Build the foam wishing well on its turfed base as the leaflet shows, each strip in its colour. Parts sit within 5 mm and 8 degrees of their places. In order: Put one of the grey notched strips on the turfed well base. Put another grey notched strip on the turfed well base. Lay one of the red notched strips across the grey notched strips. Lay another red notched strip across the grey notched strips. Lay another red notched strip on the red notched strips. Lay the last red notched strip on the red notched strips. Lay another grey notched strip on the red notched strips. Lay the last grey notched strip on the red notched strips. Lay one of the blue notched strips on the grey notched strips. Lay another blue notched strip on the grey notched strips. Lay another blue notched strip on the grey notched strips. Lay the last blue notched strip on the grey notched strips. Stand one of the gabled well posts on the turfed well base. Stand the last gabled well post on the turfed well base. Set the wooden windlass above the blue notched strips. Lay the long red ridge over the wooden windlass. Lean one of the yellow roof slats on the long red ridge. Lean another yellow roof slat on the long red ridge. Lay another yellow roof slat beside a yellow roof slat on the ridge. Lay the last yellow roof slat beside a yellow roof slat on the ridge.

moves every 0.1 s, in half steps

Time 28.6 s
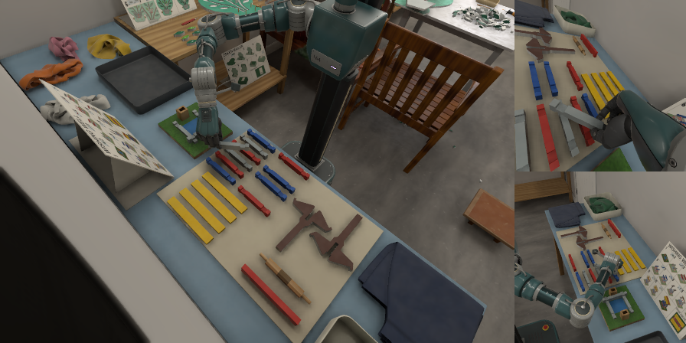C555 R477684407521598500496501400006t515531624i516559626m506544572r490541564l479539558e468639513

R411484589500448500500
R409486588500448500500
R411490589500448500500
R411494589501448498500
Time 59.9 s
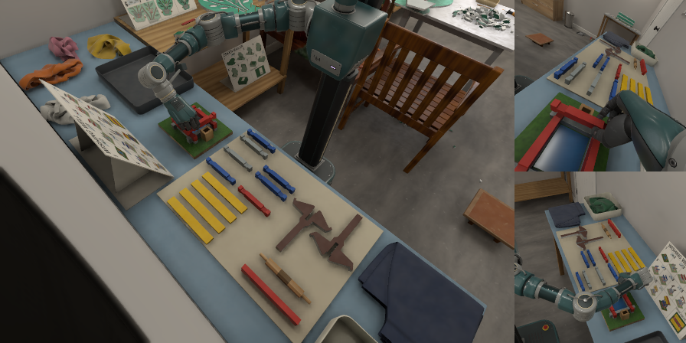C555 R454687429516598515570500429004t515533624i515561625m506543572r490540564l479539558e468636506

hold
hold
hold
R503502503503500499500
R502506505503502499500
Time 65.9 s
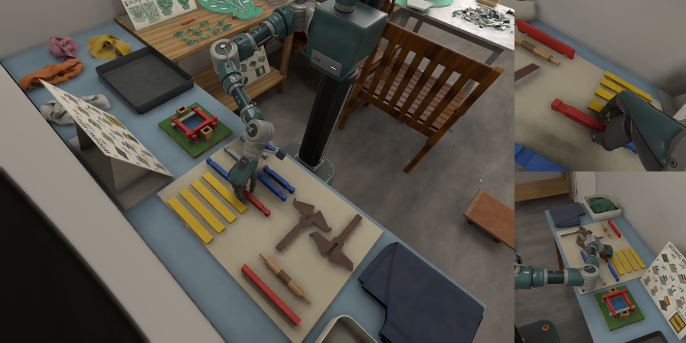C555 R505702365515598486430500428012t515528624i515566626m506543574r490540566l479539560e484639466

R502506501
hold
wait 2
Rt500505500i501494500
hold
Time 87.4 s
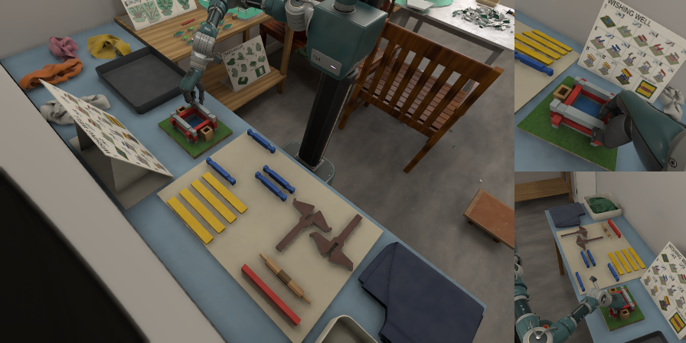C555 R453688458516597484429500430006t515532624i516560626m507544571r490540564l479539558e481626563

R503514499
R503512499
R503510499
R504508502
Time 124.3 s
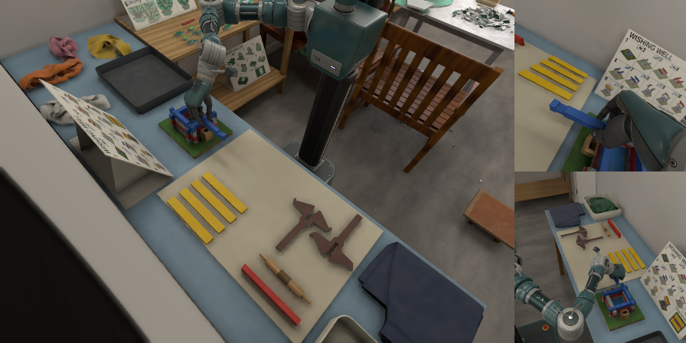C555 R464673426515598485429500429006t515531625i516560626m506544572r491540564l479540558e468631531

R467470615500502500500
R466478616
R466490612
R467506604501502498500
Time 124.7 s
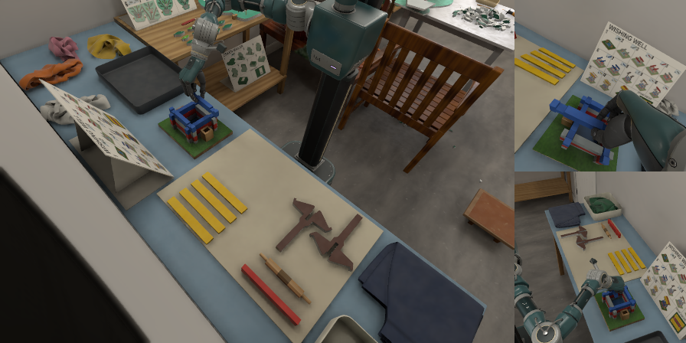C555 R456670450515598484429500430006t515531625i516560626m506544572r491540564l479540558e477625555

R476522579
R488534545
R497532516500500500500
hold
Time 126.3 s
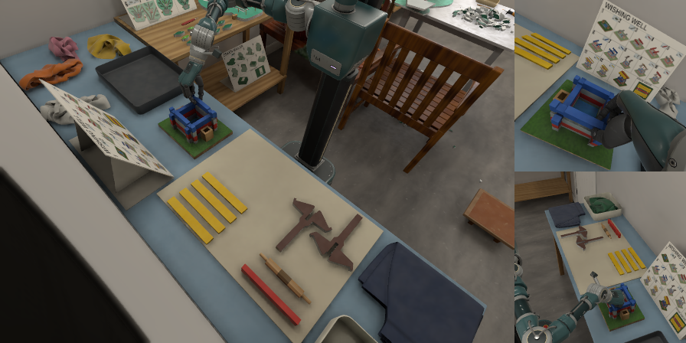C555 R453682458517598486428502431006t515531625i516560626m506544572r491540564l479540558e481625563

R504514500
R503512499
R503510499
R503508499
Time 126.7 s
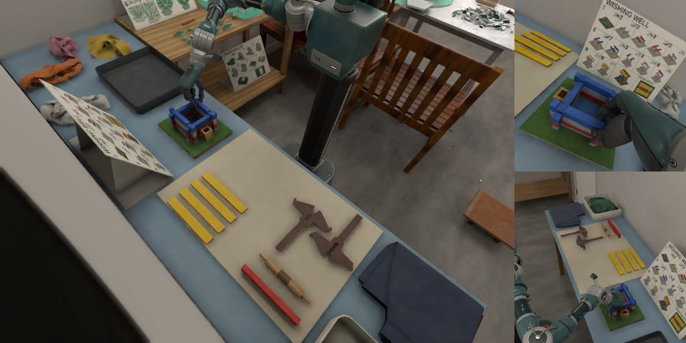C555 R453684458517598486428502431006t515531625i516560626m506544572r491540564l479540558e481625562

hold
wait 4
Rt501501500i500499500
Rt501500500i500499500
Rt500499500i500501500
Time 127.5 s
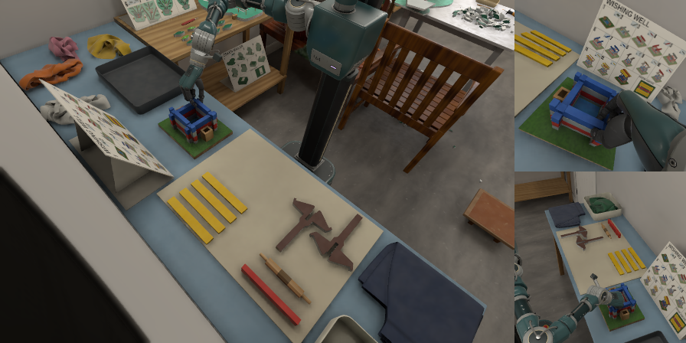C555 R453685458517598486428502431006t516530625i516560626m506544572r491540564l479540558e481625562

Rt500498500i500502500
Rt500498500i500503500
Rt500497500i500504500
Rt499494500i499508500m500500501r500500501l500500501
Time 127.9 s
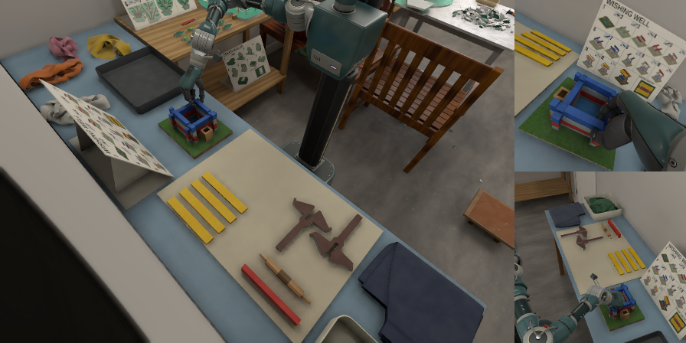C555 R453685458517598486428502431011t515527625i516563626m506544572r491540564l479540558e481625562

Rt499496500m500500502
Rt500498500r500500501
Rl500499501
hold
Rr500500501
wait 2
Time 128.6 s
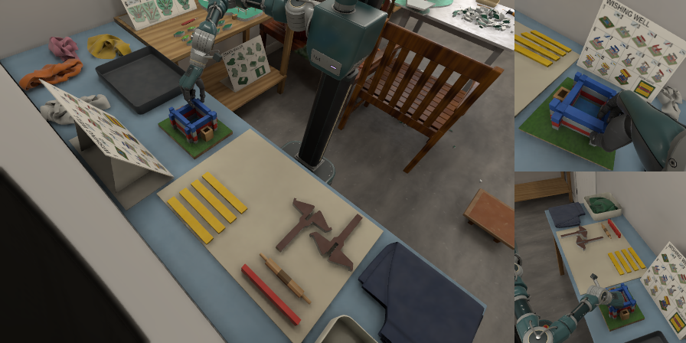C555 R453685458517598486428502431017t515524625i515569626m507544574r491540566l479539559e481625562

R505484498
R510460493499496502500
R528446469500486509500
R554454435501474518500e474502457
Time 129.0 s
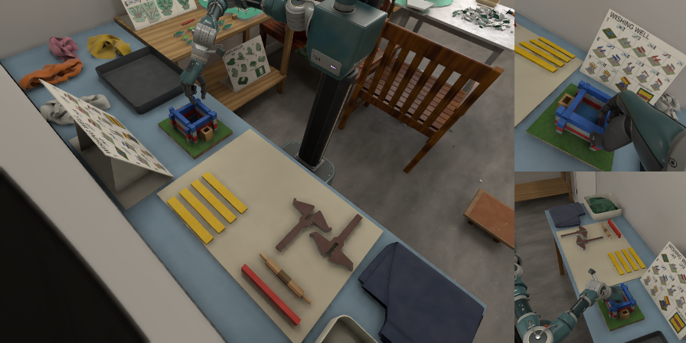C555 R457677454513598486432499426017t515524625i515569626m507544574r491540566l479539559e481625561

R574468406500466520500
R582482395499464522500
R584492394499464522500
R586496394498464523500
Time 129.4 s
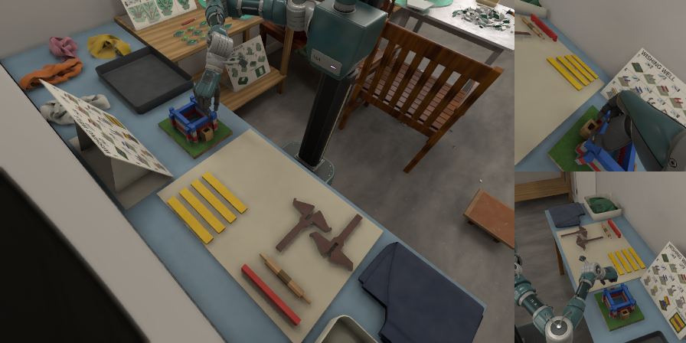C555 R473674432501599488455490411017t515524625i515569626m507544574r491540566l479539559e472629544

R586500394498464523500e471522392
R586506394499464522500e478516380
R586508394499464522500
R585510396499464522500
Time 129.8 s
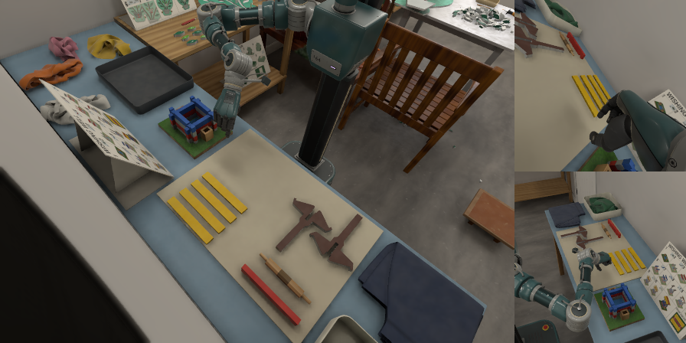C555 R490675409489598486482485403017t515524625i515569626m507544574r491540566l479539559e467633519

R585512396498464523500
R585514396498464523500e516514380
R585516396499464522500e524506381
R584518395499464522500e531500386
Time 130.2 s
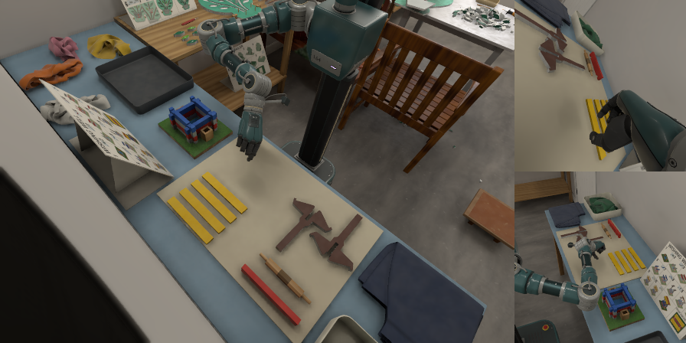C555 R507678386477596482511484402017t515524625i515569626m507544574r491540566l479539559e471636492

R583518397498464523500
R583520397498464523500
R583522397499464522500
R583526397497464521500e563494401
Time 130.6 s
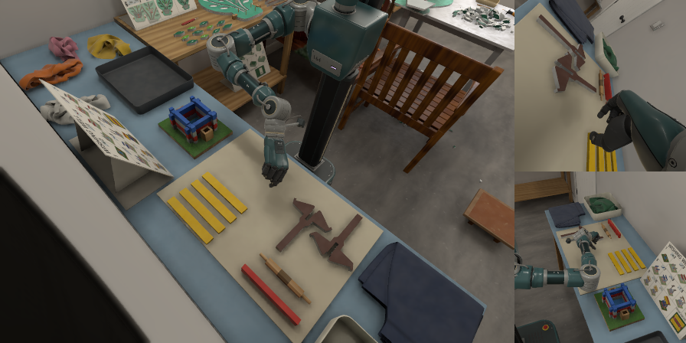C555 R524683364467591474539488409017t515524625i515569626m507544574r491540566l479539559e481636469

R582528399497464521500
R579532400496464522500
R577534401497464521500e591516418
R571540407497466521500e599536429
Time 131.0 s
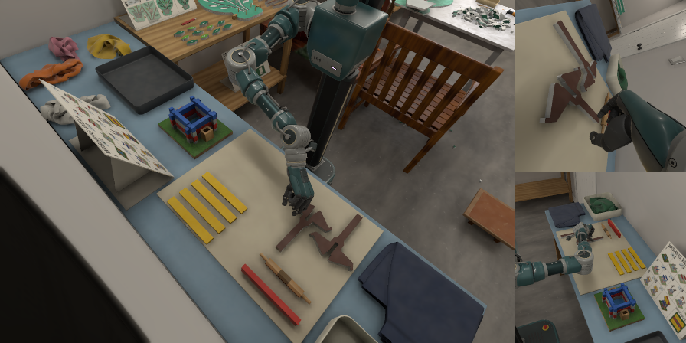C555 R540690342462585464563496422017t515524625i515569626m507544574r491540566l479539559e498636449

R558544428497472516500e589548451
R535546459498482510500e561540473
R512536484497492505500
hold
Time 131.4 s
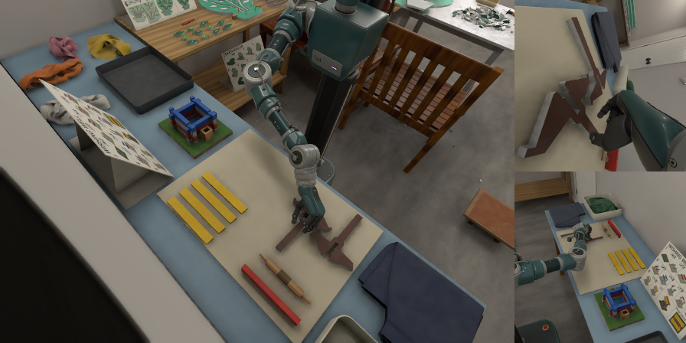C555 R547698334460582459571500430017t515524625i515569626m507544574r491540566l479539559e512643442

R497504501
R499500502500500500500
hold
hold
hold
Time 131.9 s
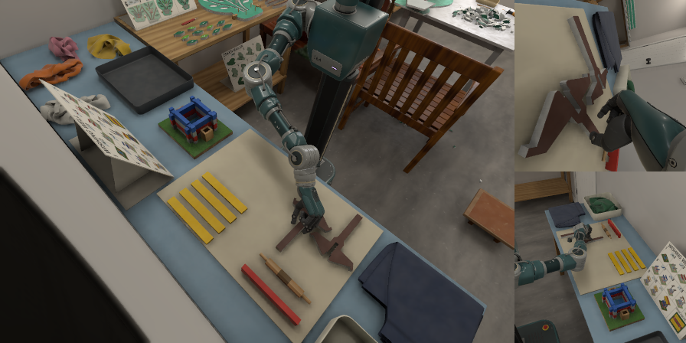C555 R547698334460582459571500430017t515524625i515569626m507544574r491540566l479539559e513643442

hold
hold
R498500504
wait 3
R499504502502500501500
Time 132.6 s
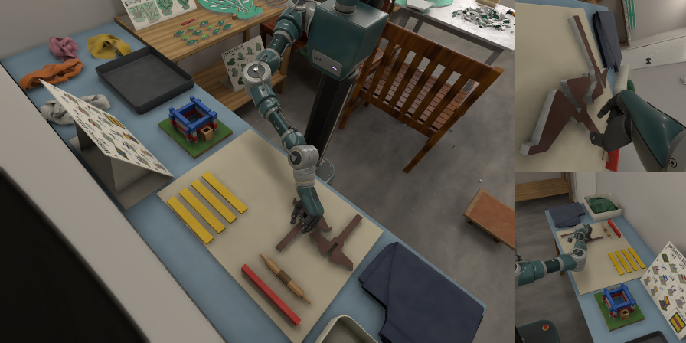C555 R546698334460582459571500430017t515524625i515569626m507544574r491540566l479539559e512644442

R496512500
R497524501502500501500
R499530502
R501524503
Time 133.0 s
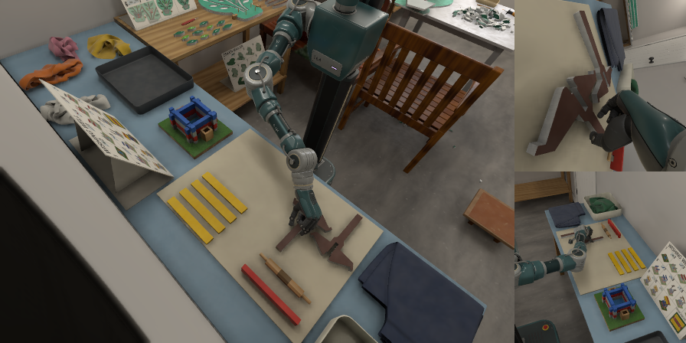C555 R546703334459582460571501430017t515524625i515569626m507544574r491540566l479539559e514645442

R503516503
hold
R502502501
hold
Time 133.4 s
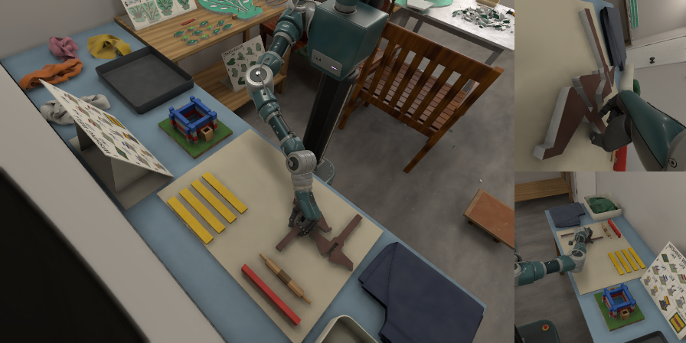C555 R546705334459582460571501430017t515524625i515569626m507544574r491540566l479539559e514647442

Ri500501499
Rt500504500i500496500
Rt500506500i500495500
Rt501507500
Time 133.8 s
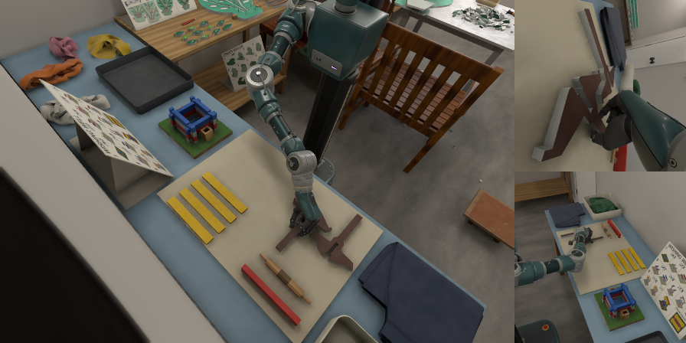C555 R546705334459582460572501430012t514528625i515566626m507544574r491540566l479539559e514647442

Rt501506500i501493500
Rt501506500i501493500
Rt501502499i501497499
R498498504t501503498i501496498m500500499r499500499l500500499
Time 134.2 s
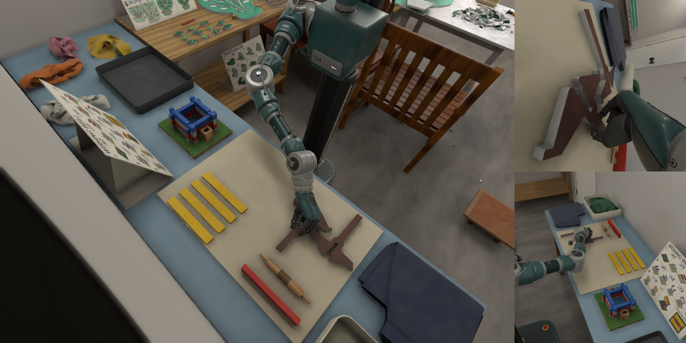C555 R546705334459582460572501430009t515531625i515565626m507544574r491540566l479539559e514647442

R494478508502504496500t501503499m500500498r499500498
R486452516500508491500l500501498
R465434537500514480500
R442430564500520471500
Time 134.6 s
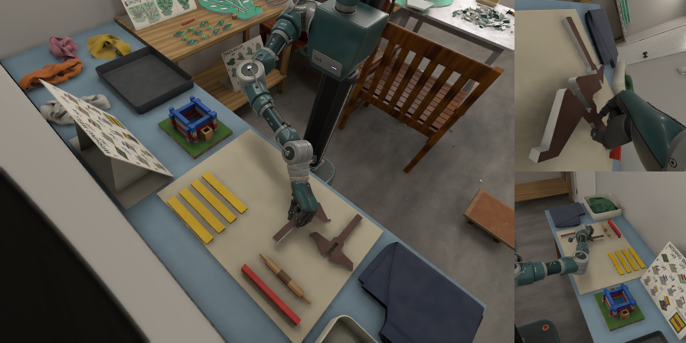C555 R541695339465586463566495425009t515530625i515564625m507544572r490540564l478540557e507644446

R423432581501524465500e398492578
R416438591502526463500e400492593
R414444595502526461500e408496603
R413450597502526461500
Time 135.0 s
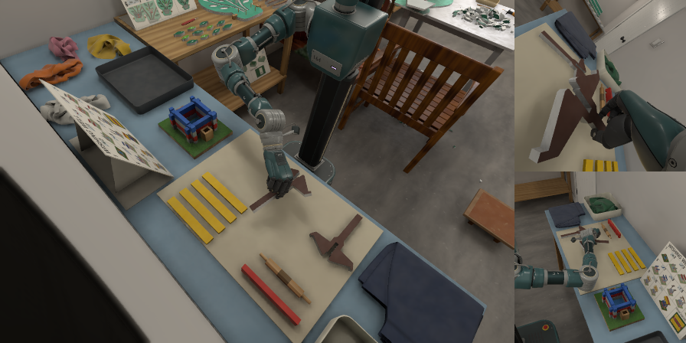C555 R524683358483593468547479414009t515530625i515564625m507544572r490540564l478540557e486643465

R413454597502526461500
R412456596502528461500
R411458598502528461500
R411462598502526463500e461490623
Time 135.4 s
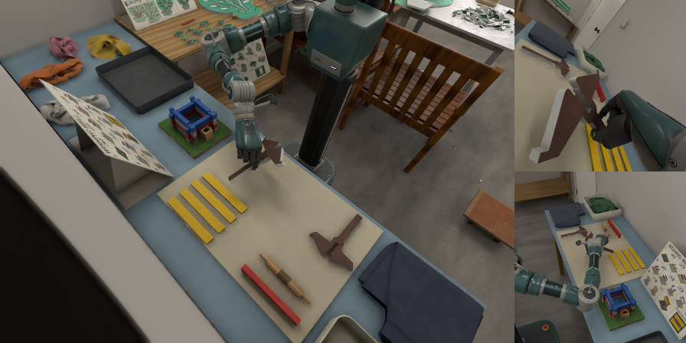C555 R506673379503595470522470407009t515530625i515564625m507544572r490540564l478540557e473644490

R413464598502526463500e471486625
R413464598502526461500e481486621
R411466598502526461500e490484621
R411468598501526461500
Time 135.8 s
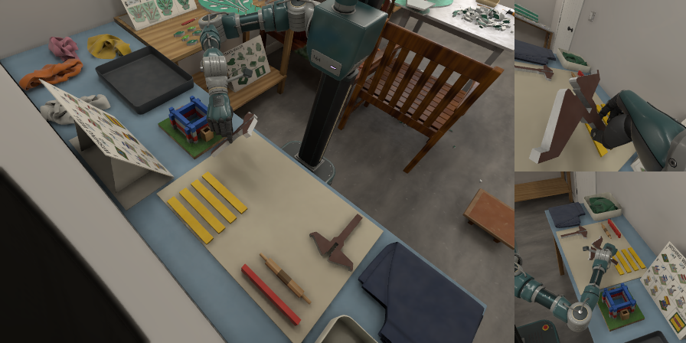C555 R487666400523592468495468405009t515530625i515564625m507544572r490540564l478540557e469641516

R412470600501526461500
R412472600502526461500
R413472598502526463500
R413474598502526463500
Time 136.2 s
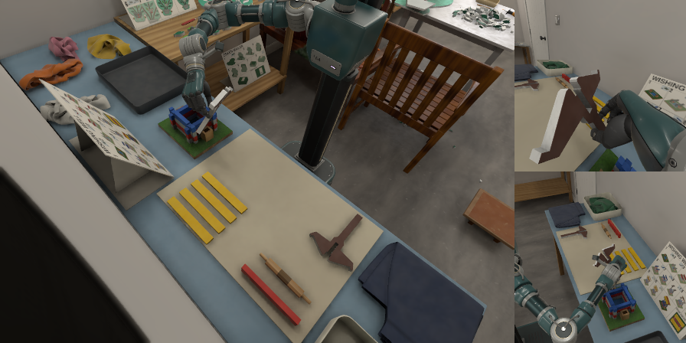C555 R469660421541583462468474409009t515530625i515564625m507544572r490540564l478540557e472637539

R412476600502526463500e525472580
R412478600502526461500e526470572
R412480600502526461500e525470560
R414486601502526463500e525478551
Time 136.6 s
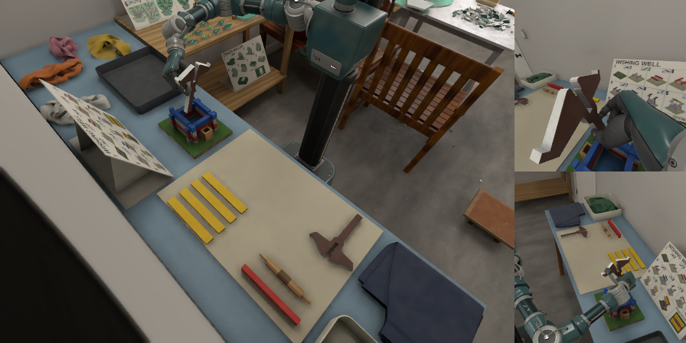C555 R450655442554570453445487417009t515530625i515564625m507544572r490540564l478540557e477631554

R415492597501526465500e521482541
R424500588500522467500
R447514562500516476500
R472528536500510485500
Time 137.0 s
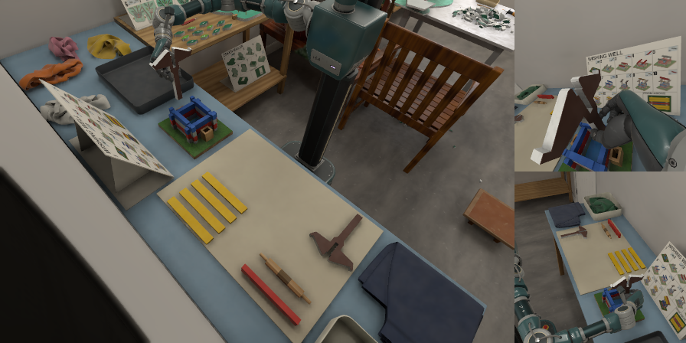C555 R436656458560558445432499426009t515530625i515564625m507544572r490540564l478540557e481628561

R491522514
hold
R503500497502500501500
hold
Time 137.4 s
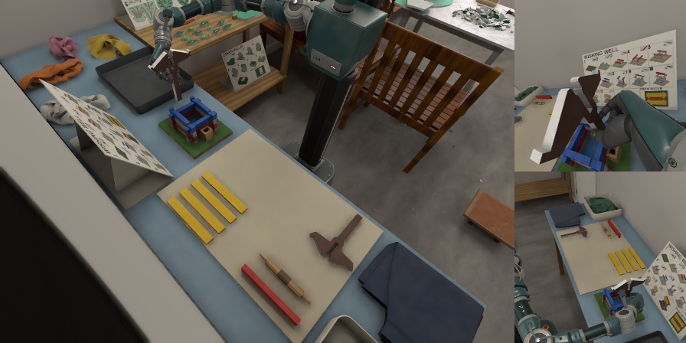C555 R435658459560557444431501427009t515530625i515564625m507544572r490540564l478540557e481629561

hold
R504498500
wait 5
R505498498
hold
hold
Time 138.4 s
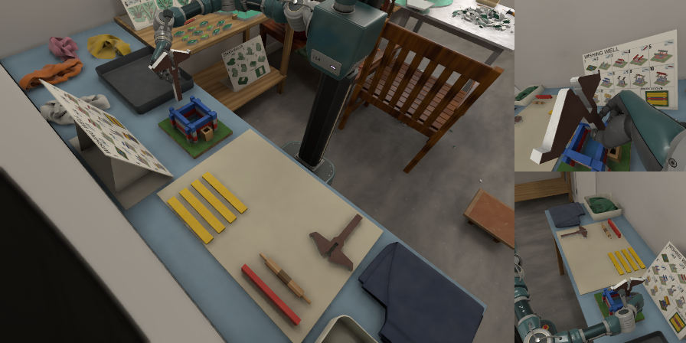C555 R436658458560557444431501427009t515530625i515564625m507544572r490540564l478540557e481629561

hold
R504502500
R504510500
R504522500
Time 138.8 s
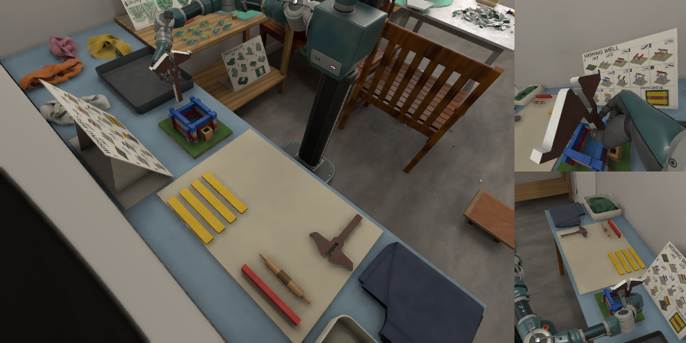C555 R436660458560557444431501427009t515530625i515564625m507544572r490540564l478540557e481629561

R504530502
R504536502
R503534499
R503526499
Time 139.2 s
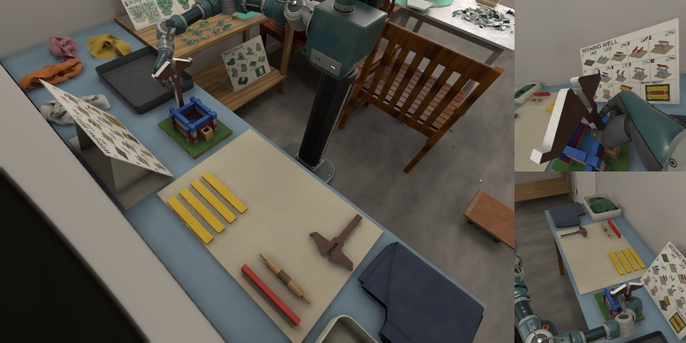C555 R436667458560557444432501427009t515530625i515564625m507544572r490540564l478540557e481631561

R503514499
hold
hold
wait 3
R501504503
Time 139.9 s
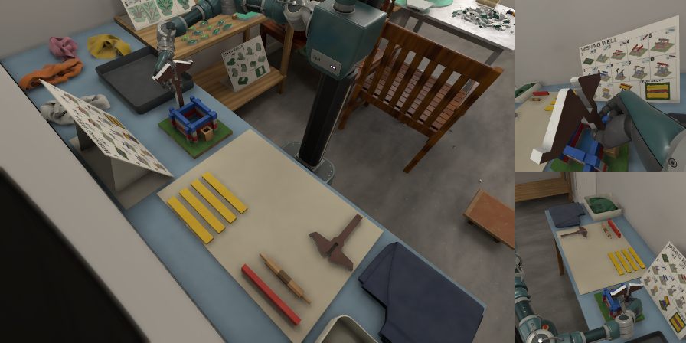C555 R436668458560557444431501427009t515530625i515564625m507544572r490540564l478540557e481631561

R501510503503502499500
R504514502
R504512500500500500500
R503510499
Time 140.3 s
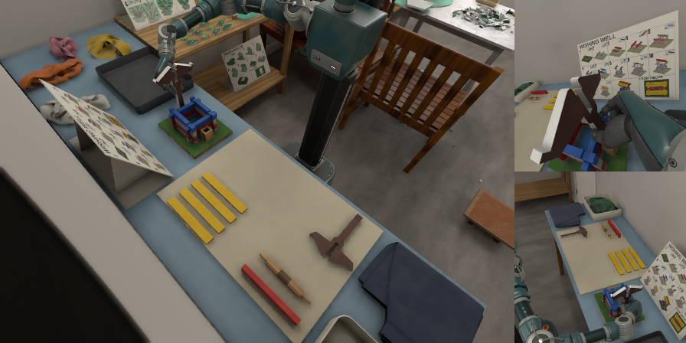C555 R436671459560557444431502428009t515530625i515564625m507544572r490540564l478540557e481632561

R502508501
hold
hold
R503498499
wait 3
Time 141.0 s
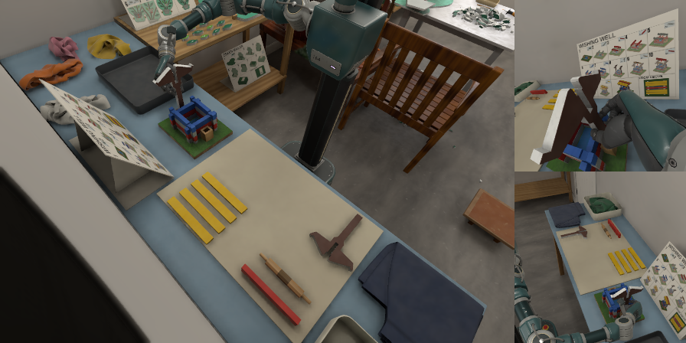C555 R435672459560557444431502428009t515530625i515564625m507544572r490540564l478540557e481632560

R504508500
R503516497502500501500
R503524497
R503526499
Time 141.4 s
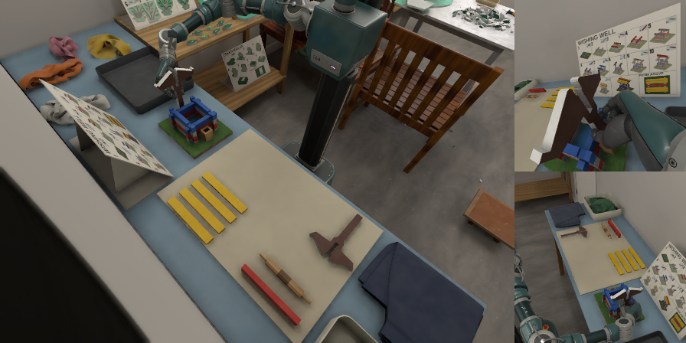C555 R436677459560558445431503428009t515530625i515564625m507544572r490540564l478540557e481633560

R502528501
R502524501
R504520500
R504516500
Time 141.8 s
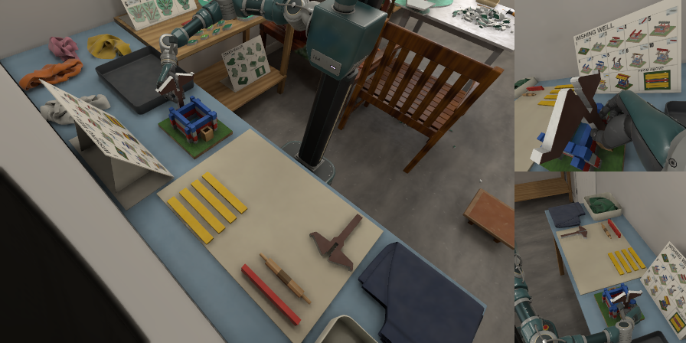C555 R436682459560558445431502428009t515530625i515564625m507544572r490540564l478540557e480636559

hold
hold
hold
R503500499
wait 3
Rt500502500i500499500
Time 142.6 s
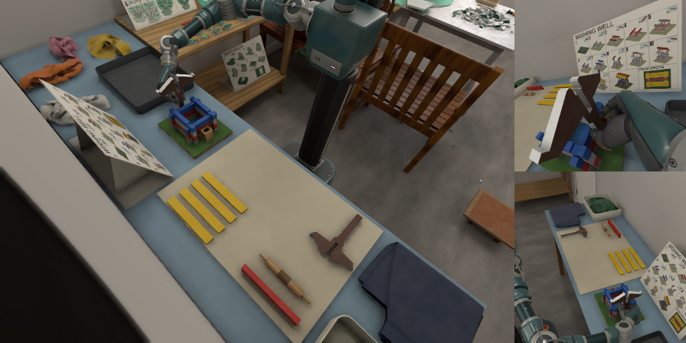C555 R436682459560558445431502428009t515530625i516564625m507544572r490540564l478540557e480636559

Rt499500500i500500501
Rt500499500i500501500
Rt500498500i500501500
Rt500498500i500502500
Rt500497500i500503500
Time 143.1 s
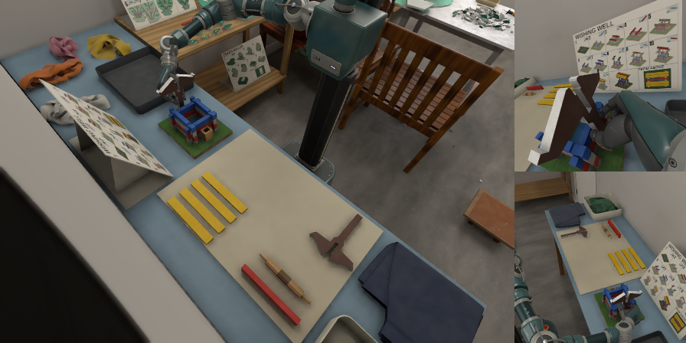C555 R436683459560558445431502428012t515528625i516565626m507544572r490540564l478540557e480636559

Rt500495500i500504500m500500501r500500501l500500501
Rt500497499
Rm500500502r500500501
Rr500500501l501500501
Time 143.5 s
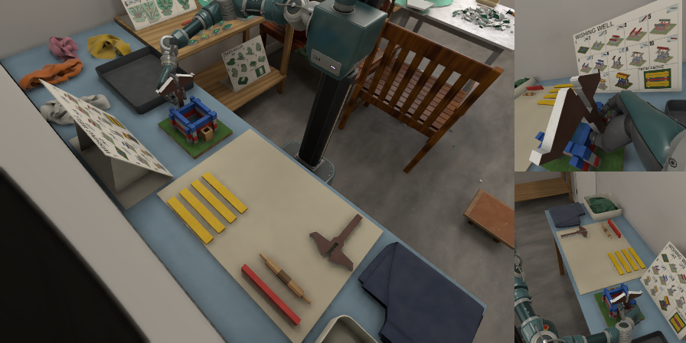C555 R436683459560558445431502428017t515524624i516569626m507544573r490540565l478540558e480636559

R494488508
R479474521
R475448526l500499501
R482422520
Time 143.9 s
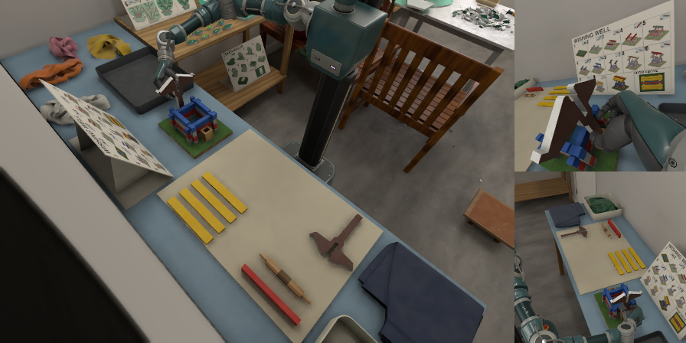C555 R432677462560558445431503428018t515524624i516569626m507544574r490540566l479539559e480635559

R490402511
R498394504
R503390499e496474500
R504390500e497474501
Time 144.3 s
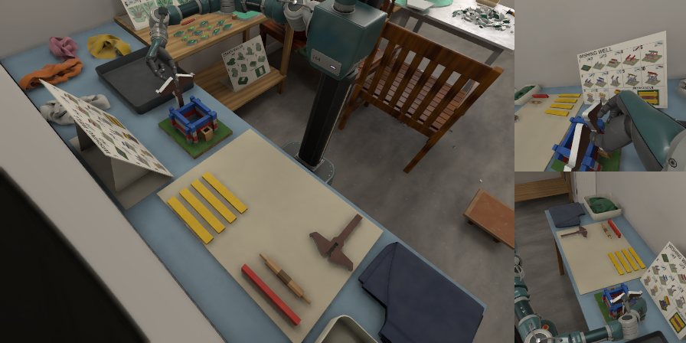C555 R430656463560558445431503428018t515524624i516569626m507544574r490540566l478539560e481629561

R504398502
R504414502
R503440499
R503472499
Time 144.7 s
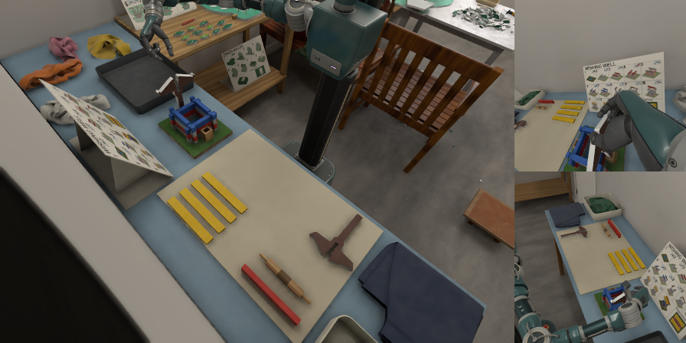C555 R430638464560558445431502428018t515524624i516569626m507544574r490540566l478539560e480626560

hold
hold
B501503500
B502511500
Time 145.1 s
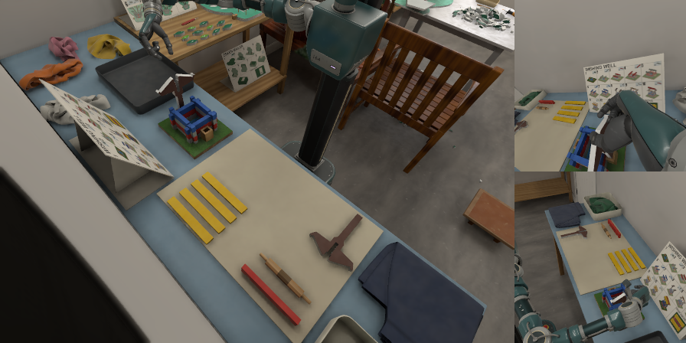C555 R430638464560558445431503428018t515524624i516569626m507544574r490540566l478539560e480626560

B504523500
R507496494 B507535500
B509545500
B511554501
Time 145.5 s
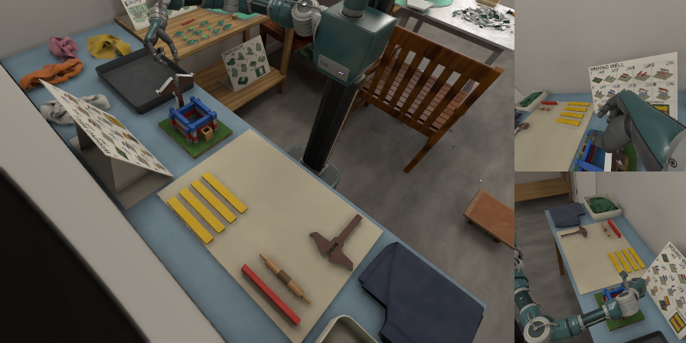C555 R438637452560558445431502428018t515524624i516569626m507544574r490540566l478539560e487626549

B512560501
B513564500
B513565500
B513565500
